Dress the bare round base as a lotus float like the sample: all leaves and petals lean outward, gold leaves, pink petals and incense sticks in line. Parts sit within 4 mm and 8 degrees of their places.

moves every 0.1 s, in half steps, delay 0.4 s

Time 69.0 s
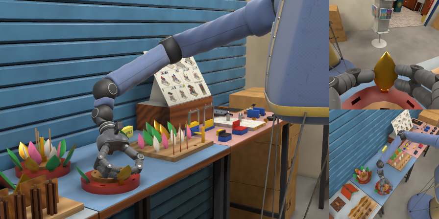C510 R468610583536556425412494453036t500471658i515529660m485530660e509519723

R502502498
R502506498i500499500
R502506498t500501500m500499500
R502504498t500499500i500501500m500501500
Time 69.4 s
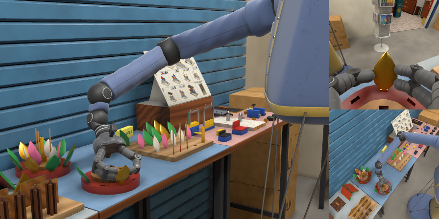C510 R467610583540551424412499453036t500470658i515529660m485529660e508520721

R502502498t500497500i500503500m500502500
Rt500496500i500504500m500504500
Rt500494502i500506502m500506503
Ri500505502m500504502
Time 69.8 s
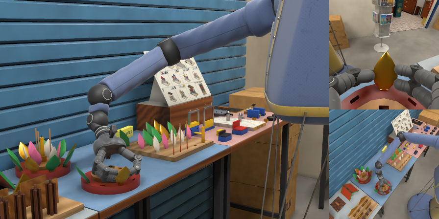C510 R467611583540551424412499453036t500470658i515528660m485529660e508520720

Rm500503502
Rt500498501
hold
hold
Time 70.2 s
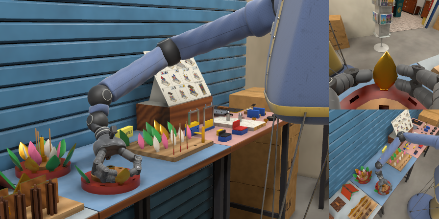C510 R467612583540551424412499453044t500467658i515532660m485533660e508521720

R498490506
R494480512
R490472518
R488468522
R490468524
R494468528502500498500
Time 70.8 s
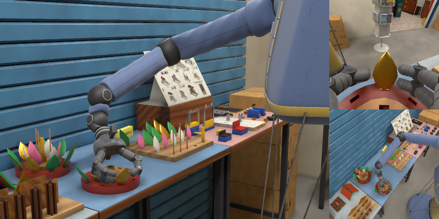C510 R467611584540551424412499453050t500463660i515535662m485536662e508520721

R505466542510502496500
R513460560516506494500e519452542
R519452580522508494500
R525448592526508492500
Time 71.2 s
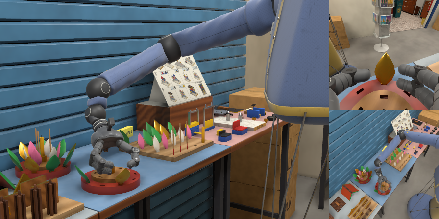C510 R465605589540552424412499453050t500463660i515535662m485536662e509516724

R523450588526508492500
R519458574522508494500e524444540
R513470550516504494500e514460522
R508480528510502496500e506476510
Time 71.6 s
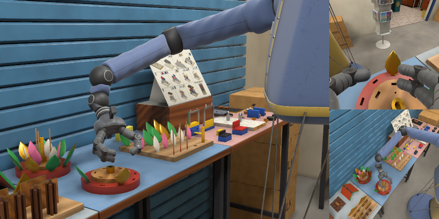C510 R467598602539558428410507457050t500463660i515535662m485536662e513507733

R504490512
hold
hold
hold
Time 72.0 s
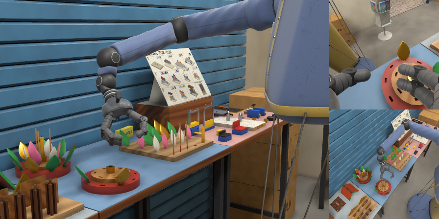C510 R471589619537566435408518465050t500463660i515535662m485536662e520496743

Rt500498502i500503502m500502502
Rt500487511i500514511m500514511
Rt500466518i500534517m500534517
Rt500456514i500544514m500544513
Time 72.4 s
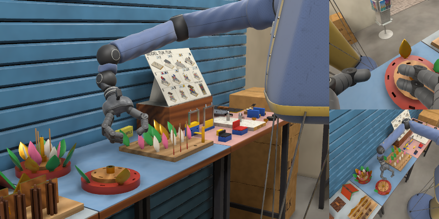C510 R471588620538567436408519465050t500463660i515535662m485536662e520495743

Rt500464506i500539505m500539505
Rt500477499i500522500m500522500
Rt500488498i500510499m500510499
hold
hold
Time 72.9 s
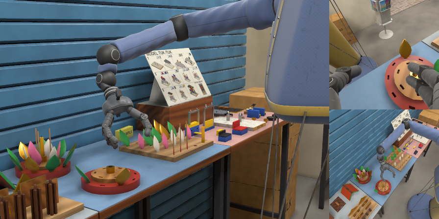C510 R471588620538567436408519465113t500432678i515567679m485567679e520495743

R504480510504502500500t500509500i500491500m500491500
R506462528508504498500t500512500i500488500m500488500
R509466566516506496500t500511500i500489500m500489500
R511482600522510494500t500509499i500490499m500490499e530456534
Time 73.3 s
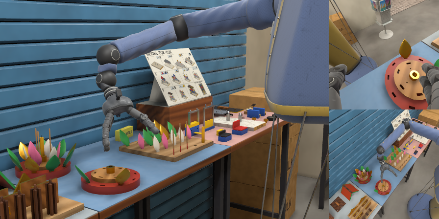C510 R471588620538567436408519465153t500408677i515591678m485590678e520495743

R513492622526514494500t500507500i500489500m500489500e541452542
R514496630530514494500t500506500i500489500m500489500
R516498630530514494500t500506500i500489500m500488500
R516498628530514494500t500507500i500489500m500489500
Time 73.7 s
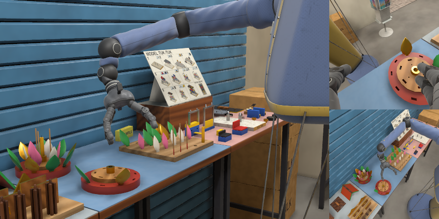C510 R472583630537571440407523471136t500420677i515578679m485578678e526488749

R516502630532516496500t500507500i500489500m500489500e540466530
R514506630532516496500t500508500i500489500m500488500e534466526
R514508630530516496500t500508500i500488500m500488500e534474524
R514510628530516498500t500509500i500488500m500488500e536484522
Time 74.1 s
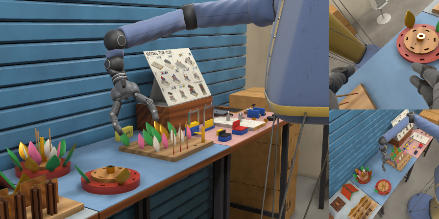C510 R475583655534579449406531485117t500427677i515567678m485566678e534482756

R516514630532518498500t500509500i500488500m500488500e536486524
R516512630532518500500t500509500i500488500m500488500e536486520
R514512630530518500500t500509500i500488500m500488500e534488520
R514514630530518502500t500510500i500488500m500488500e534488518
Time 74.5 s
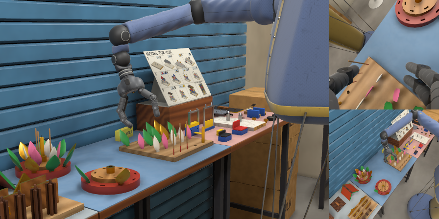C510 R478585683531587462406535503094t500437677i515553678m485552678e544476762

R514516626530518502500t500511500i500487500m500487500e526466512
R516518624530518502500t500512500i500487500m500487500e518454506
R514516624528518504500t500512500i500494500m500494500e522470508
R514518626528518506500t500513500i500494500m500495500e526494512
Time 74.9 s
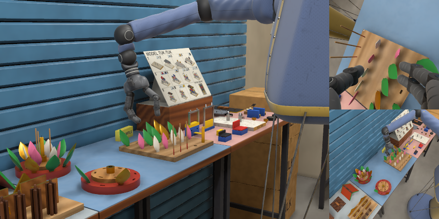C510 R481588715528594478409533526066t500449677i515537678m485537678e555472768

R514522624528518506500t500513500e526504512
R513522616526518506500t500505500i500498500
R509524584520512506500t500503499i500496499m500496499
R507526550514506504500t500504500i500499500m500499500
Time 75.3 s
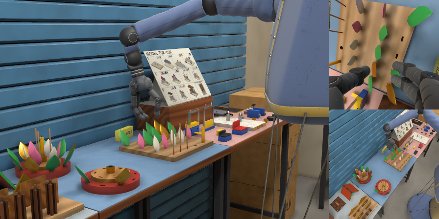C510 R484593742524597493414525544040t500463677i515525678m485524678e561466771

R504518522508504502500t500504499i500498499m500498499
R502504506t500506499i500497499m500497499
Rt500502500i500501500m500501500
hold
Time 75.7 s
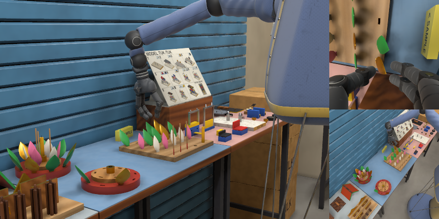C510 R486598762521598503418516555029t500471677i515522678m485522678e565467772

R502498498t500502501i500498501m500498501
R506504496500500498500t500505500i500496500
R510512492496500494500i500496500m500496500
R516522488494500490500t500504499i500497499m500497499
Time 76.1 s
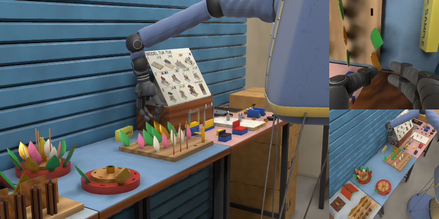C510 R487600765520598506419513557021t500476676i515520677m485520677e566469773

R522530486492500486500t500502500i500499500m500499500
R522532486490500484500t500501500
R520532486490502484500t500502500i500498500m500497500e456518483
R514526488492502488500t500504500i500495500m500495500
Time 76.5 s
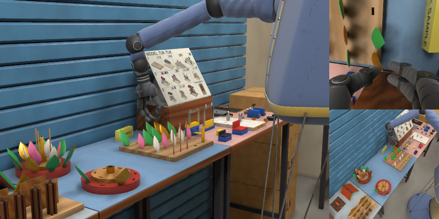C510 R488603764523597504420517557015t500480676i515518678m485518678e563470772

R510518490494500492500t500504500m500495500
R508508494t500504500i500495500m500495500
Rt500499500i500495500m500495500
R504498498500500500500i500495500m500499500
